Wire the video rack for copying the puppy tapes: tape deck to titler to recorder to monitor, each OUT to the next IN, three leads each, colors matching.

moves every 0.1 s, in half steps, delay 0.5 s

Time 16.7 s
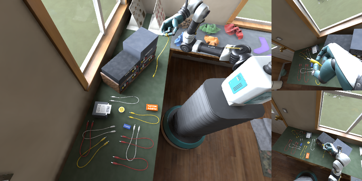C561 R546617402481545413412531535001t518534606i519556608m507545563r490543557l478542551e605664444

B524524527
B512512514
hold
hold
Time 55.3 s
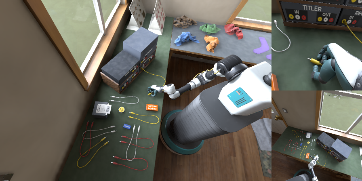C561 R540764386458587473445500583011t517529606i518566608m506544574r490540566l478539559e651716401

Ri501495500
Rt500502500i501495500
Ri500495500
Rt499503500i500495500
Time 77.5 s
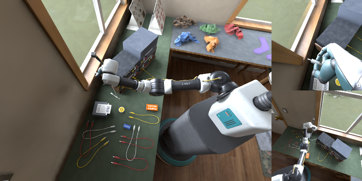C561 R440668373433572484519538590001t517535606i518557608m507545564r490543556l478542551e537665348

R503418499487492542500
R503422499489490541500
R505422498489490541500
R509424493489488541500
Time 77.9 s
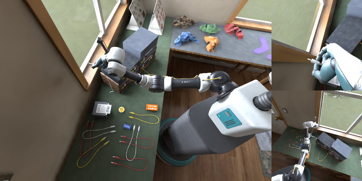C561 R438648373417550474503550587001t517535606i518557608m507545564r490543556l478542551e537665354

R516424485489488541500
R523426478491486542500
R531430469494482540500
R538434459496480541500
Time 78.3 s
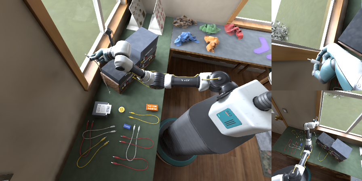C561 R437632373409524466484555582001t517535606i518557608m507545564r490543556l478542551e539666360

R550444444497478537500t500504498
R561454431500476534500
R574464420504474531500
R580476414505474527500t501505498i501495497
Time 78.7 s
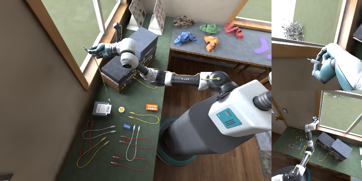C561 R439617371409497459464553576001t517535606i518557608m507545564r490543556l478542551e542669367

R582486408504478518500t501506498i501494497m500500499
R583494407503482510500t502507497i502493496
R576496415499488504500t502508497i502492496
R565496426494494498500t502509496
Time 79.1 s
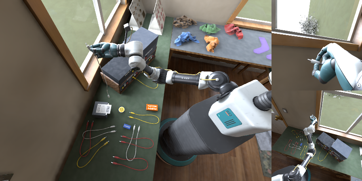C561 R448606361419475447442543569001t517535606i518557608m507545564r490543556l478542551e547674374

R548496445494496494500i501491495
R534496459494498494500i500492495
R520496480t501507497i500493496
R510496491t501504499i500495498r499500499
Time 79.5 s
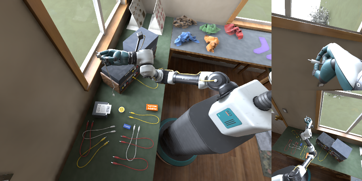C561 R463603344432466436427533560001t517535606i519557608m507545563r490543556l478542551e552680376

Ri501496498
hold
Rt501504498m500500501r500500501
hold
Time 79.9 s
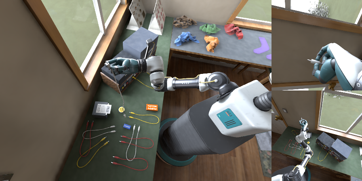C561 R473603333433465435426537557000t517535606i519557608m507545563r490543556l478542551e550685363

hold
R506496496
hold
hold
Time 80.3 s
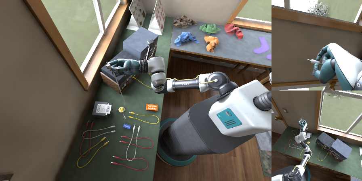C561 R474603332432465435426538556001t517535606i519557608m507545563r489543556l478542551e549686361

hold
hold
B495503492
B486508476
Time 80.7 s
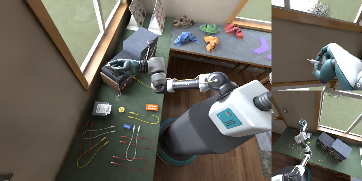C561 R474603332433465435426538556001t517535606i519557608m507545564r490543557l478542551e549686360

R510492497500500500500 B476515457
B470520445
B468521442
B472518449
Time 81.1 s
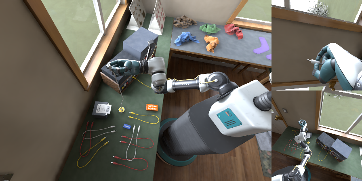C561 R474603331433465435426538556001t517535606i519557608m507545564r490543557l478542551e549686360

B480512465
B492505485
hold
hold
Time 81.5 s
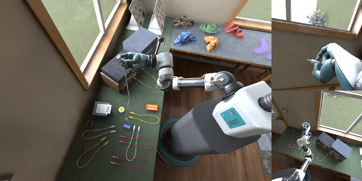C561 R487603347426465442433538563001t517535606i519557608m507545564r490543557l478542551e565686367

hold
hold
hold
hold
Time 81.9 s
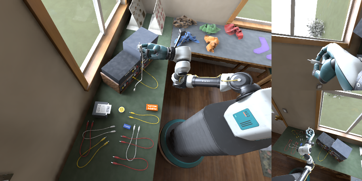C561 R506602360421465450440538570001t517535606i519557608m507545564r490543557l478542551e583686373

hold
hold
hold
hold
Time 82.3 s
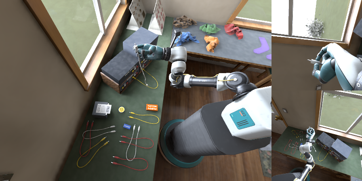C561 R502604361420466450440538570001t517535606i519557608m507545564r490543557l478542551e582686373

hold
hold
hold
hold
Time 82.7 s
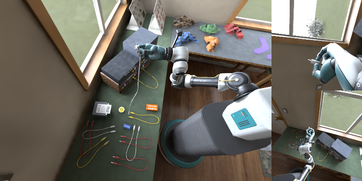C561 R503603360420465450440538570001t517535606i519557608m507545564r490543557l478542551e582686373

hold
hold
hold
hold
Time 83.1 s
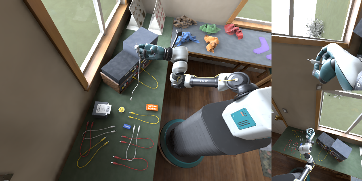C561 R503603360420465450440538570001t517535606i519557608m507545564r490543557l478542551e582686373

hold
hold
hold
hold
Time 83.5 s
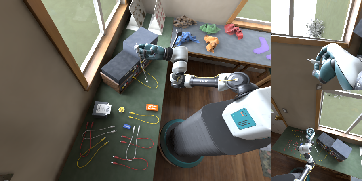C561 R503603360420465450440538570001t517535606i519557608m507545564r490543557l478542551e582686373

hold
hold
hold
hold
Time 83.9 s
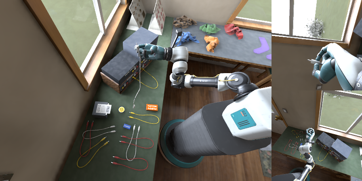C561 R503603360420465450440538570001t517535606i519557608m507545564r490543557l478542551e582686373

hold
hold
hold
hold
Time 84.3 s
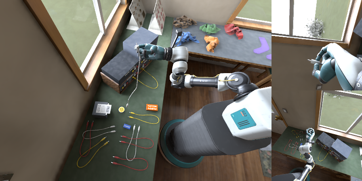C561 R503603360420465450440538570001t517535606i519557608m507545564r490543557l478542551e582686373

hold
hold
R495518503503504496500
R488542512505510491500
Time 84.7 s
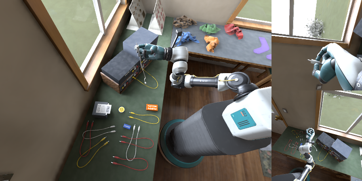C561 R503603360420465450440538570001t517535606i519557608m507545564r490543557l478542551e582686373

R481574524508516483500
R482590530509522479500
R487602537508524475500
R494604540508524473500i501495497
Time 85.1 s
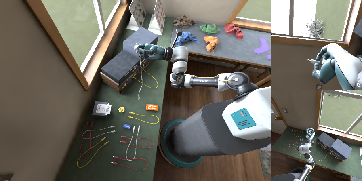C561 R503603360420465450440538570001t517535606i519557608m507545564r490543557l478542551e582686373

R506602543508524471500
R516600547508526471500
R526596548508526471500t501505498
R533594551508528471500t502506497i501494497m500500499r500500499
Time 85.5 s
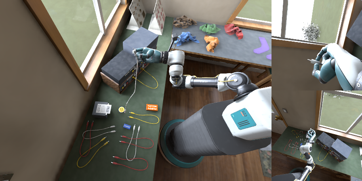C561 R499616365413475456450540577001t517535606i519557608m507545564r490543557l478542551e586690373

R541590552508528473500t502507497i501493497
R545590553510528473500t502508497i501492496
R547590551510526473500t501509496
R547588551510526473500i501491495
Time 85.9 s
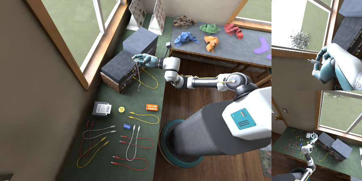C561 R499639375404496472474543586001t517535606i519557608m507545564r490543557l478542551e596697378

R547586551510524473500
R547588553508524471500
R547586553506522471500
R549586555506522471500t502507497i502492496
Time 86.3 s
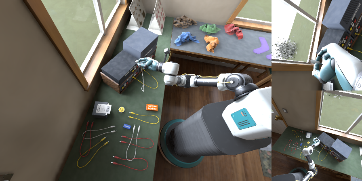C561 R505656385402513488495541591001t517535606i519557608m507545563r490543556l478542551e604700383

R549584555504522468500t501506497i501493496
R549584555503522466500t501504498i501496497
R549582553501520466500i501495497
R551584554499518465500
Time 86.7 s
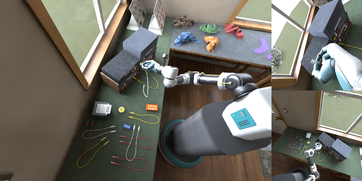C561 R515674396405531505516534592000t517535606i518557608m507545563r490543556l478542551e615700390

R553582556499518465500t501505498
R552582558497518465500
R552582558495516467500
R552582558494514469500t501506498i501494497
